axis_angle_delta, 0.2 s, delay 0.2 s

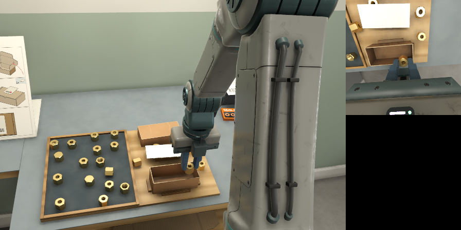R 452 -59 894, 0 -1 -100, -2 -100 1, 21. Base. Camera -36 171 1509, 72 -25 -65, -25 -96 9

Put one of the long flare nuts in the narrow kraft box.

position: -0.1 0.1 -1.3; rotation: 0.68 -0.24 0.70 0.2; gripper: 1.3
base: 0.0 0.0 0.0
